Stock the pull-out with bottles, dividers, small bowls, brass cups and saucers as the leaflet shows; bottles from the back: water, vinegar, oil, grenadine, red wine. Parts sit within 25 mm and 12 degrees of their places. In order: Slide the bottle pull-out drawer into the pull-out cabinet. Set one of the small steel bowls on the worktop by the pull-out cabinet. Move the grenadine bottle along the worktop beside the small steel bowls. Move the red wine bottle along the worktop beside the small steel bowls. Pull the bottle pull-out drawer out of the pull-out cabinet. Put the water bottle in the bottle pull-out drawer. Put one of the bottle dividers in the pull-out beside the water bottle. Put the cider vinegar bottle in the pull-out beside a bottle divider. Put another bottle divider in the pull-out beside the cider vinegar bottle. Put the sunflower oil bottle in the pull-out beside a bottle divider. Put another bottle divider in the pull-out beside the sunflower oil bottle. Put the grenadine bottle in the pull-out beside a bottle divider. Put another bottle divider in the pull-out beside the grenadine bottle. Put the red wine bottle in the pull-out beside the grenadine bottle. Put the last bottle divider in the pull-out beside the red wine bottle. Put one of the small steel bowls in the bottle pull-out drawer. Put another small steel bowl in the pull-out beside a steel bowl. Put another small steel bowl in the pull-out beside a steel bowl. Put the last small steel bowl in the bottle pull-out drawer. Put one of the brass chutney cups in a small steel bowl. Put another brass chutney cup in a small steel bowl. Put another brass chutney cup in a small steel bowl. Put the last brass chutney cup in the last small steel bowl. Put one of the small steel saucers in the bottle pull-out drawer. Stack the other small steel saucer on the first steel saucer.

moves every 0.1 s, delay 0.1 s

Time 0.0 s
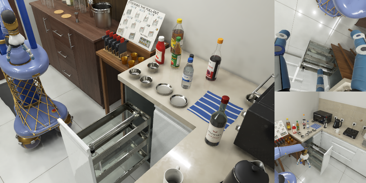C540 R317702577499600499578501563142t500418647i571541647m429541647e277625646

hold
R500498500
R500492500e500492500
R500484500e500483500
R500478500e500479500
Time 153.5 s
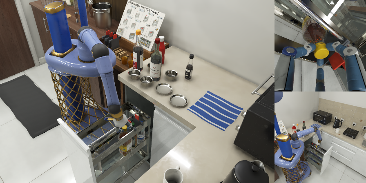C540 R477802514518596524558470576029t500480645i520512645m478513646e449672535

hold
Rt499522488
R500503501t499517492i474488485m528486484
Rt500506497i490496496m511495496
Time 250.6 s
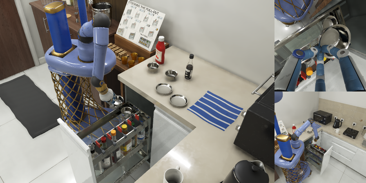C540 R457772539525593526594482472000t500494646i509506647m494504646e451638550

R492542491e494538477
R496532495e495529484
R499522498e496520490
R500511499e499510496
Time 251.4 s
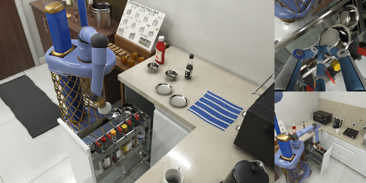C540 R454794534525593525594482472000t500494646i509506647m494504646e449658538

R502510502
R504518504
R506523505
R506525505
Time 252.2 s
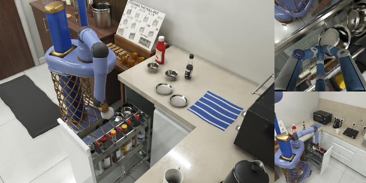C540 R457808537525593526594482472000t500494646i509506647m494504646e449670535

hold
R500500500
hold
Rt500507497i491494495m508495495
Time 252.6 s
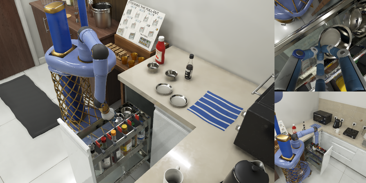C540 R457810537526593525594482472000t500494646i509506646m494504646e448672534

Rt500502499i497498499m503498499
Rt500499500i501500500m499500500
Rt500499500i501501500m499501500
Rt500499499i501501499m499501499
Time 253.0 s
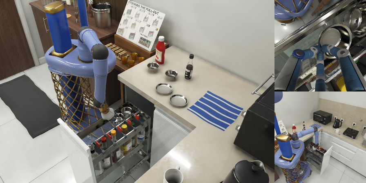C540 R457810538526593525594482472002t500492647i510506647m493504646e448672534

Rt500498499i501501499m498501499
Rt500493500i505503500m495503500
Rt500492500i506503500m494503500
Ri504502500m495503501
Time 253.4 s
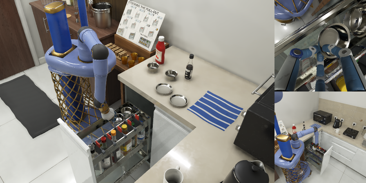C540 R457810538526593525594482472008t500489646i512508646m491506646e448672534

Rt500497500i500499500
Ri499499500
Rm499500500
Rm499500500
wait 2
R500495499
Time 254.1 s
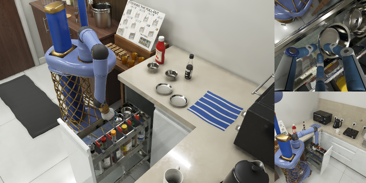C540 R457810538526593525594482472018t500483646i515509646m486508646e448672534

R499490499
R499481499
R500472500t500497500i502502500m497502500e505475508
R504464504t500493500i506503500m494504500e508467513
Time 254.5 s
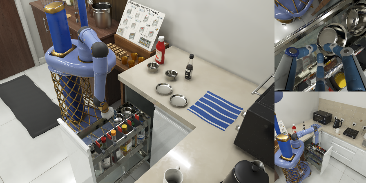C540 R457804537526593525594482472018t500483646i515509646m485508646e449664536

R508458508e507461517
R512455512501500500500e509458522
R515454516e510457527
R517453517e509457532
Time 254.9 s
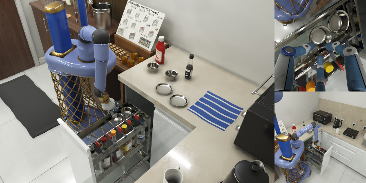C540 R460788540526593525594482471031t500476646i520511646m480512646e451650543

R518453518e508458535
R519454519e506460538
R519454519e503462540
R520456520e500465541
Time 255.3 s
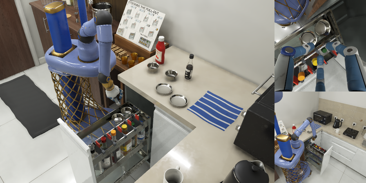C540 R468767548526593525594482471032t500476646i521512646m480512646e454632558

R522457522
R525459523
R526461524
R528465527
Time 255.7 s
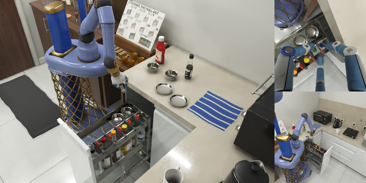C540 R478748557526593525594482471032t500476646i521512646m480512646e453617576

R530470529
R532478532
R534484535
R535487537
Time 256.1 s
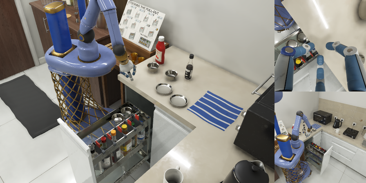C540 R493734572525594525594482471032t500476646i521512646m480512646e449608594

R535490537
R535491537
R535492537
R530495533
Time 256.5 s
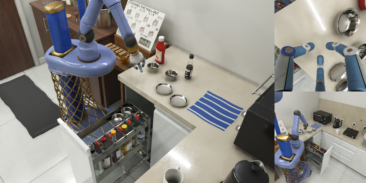C540 R506730586525594525594482471032t500476646i521512646m480512646e450608600

R525499527
R517503518
R509506510
R504504504
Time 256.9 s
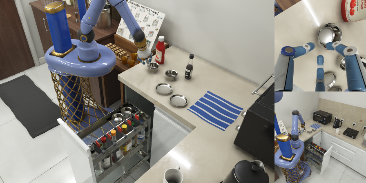C540 R518730598525594525594483471032t500476646i521512646m480512646e455609604

hold
hold
hold
R501504499e505503502
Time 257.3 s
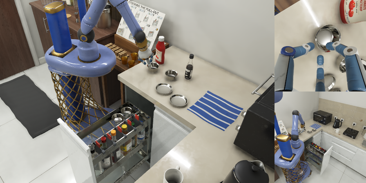C540 R519731599526593525594482471032t500476646i521512646m480512646e456610604

R502510499
R503516500
R502520499t500502500i498499500m502498500
R501519499t500504500i496498500m504497500
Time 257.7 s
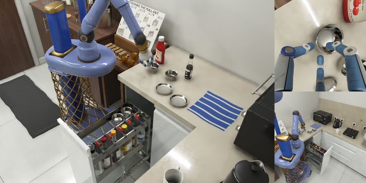C540 R520738598525593525594482471031t500476646i521511646m480512646e461613603

R500515499t500504500i496498500
R500508500t500504500i496498500m504498500
Rt500504500i496498500m504498500
Rt500504500i496498500m504498500
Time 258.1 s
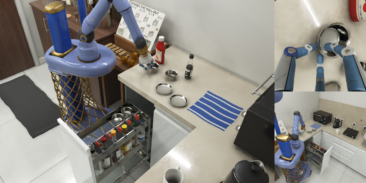C540 R520742598526593525594482471021t500481646i517509647m484509647e464615601

Rt500504500i496498500m504498500
Rt500504500i495498500m504497500
Rt500504500i495498500m504497500
Rt500504500i495497500m505497500
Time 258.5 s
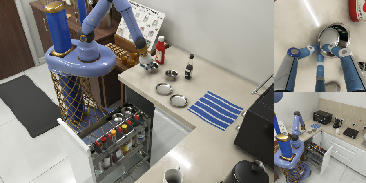C540 R520742598526593525594482471011t500486646i512507647m489506647e464615601

Rt500504500i495497500m505498500
Rt500504501i495497500m505497500
R499499499t500504500i499500499m501500499
R498497498t500502499i495497497m504498498
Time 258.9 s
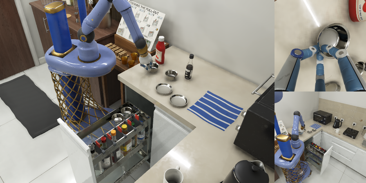C540 R520742598526593525594482471003t500491647i509505648m492504648e464615601

R495494494t500505497i490494494m509496495
R488491486t500507495i486491491m513493492
R481490477t500509495i485491491m514494492
R473491468t500508495
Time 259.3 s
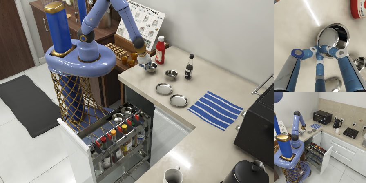C540 R516739594526593525594482471000t500492646i508505647m493502646e461614600

R467492462
R465493459
R464494458m513496493
R463496459
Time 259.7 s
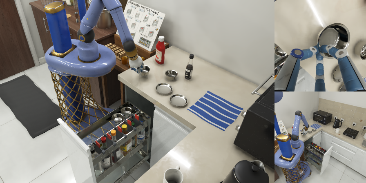C540 R501735577526593525594481471000t500492646i508504647m494502646e453610594

R462499460e492500486
R461501460
R461504461
R460507463m511499494
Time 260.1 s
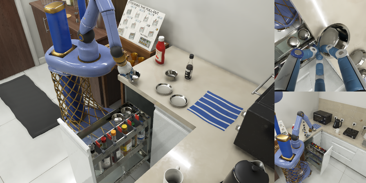C540 R484735560526593526594481471000t500493645i508505647m495501646e448610587

R461510464
R465517467
R468525470
R471534473t500506497m511501495
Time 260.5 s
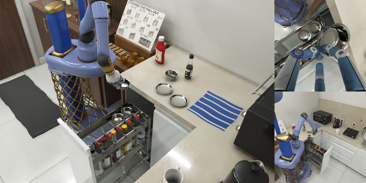C540 R468741545526593526594482471000t500493645i508505647m495500645e447614576

R474540475e505530461
R475543476e503533461
R475543477i485490490e497535461
R475543477e493536463
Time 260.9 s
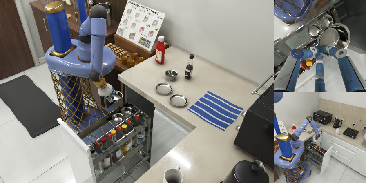C540 R456759534526593526594482471000t500494645i508505647m495501645e448627558

R475543477e490538466
R475543477m512502495e488539469
R476542478e487540472
R480540480e487538477
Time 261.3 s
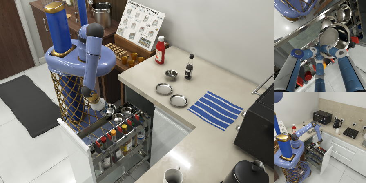C540 R443781523526593527594482471000t500494645i508505647m495501645e442650539

R484536484e488534482
R490527490t501505497i485489489m511503495e492526488
R495518495e495516493
R498509498e498508497
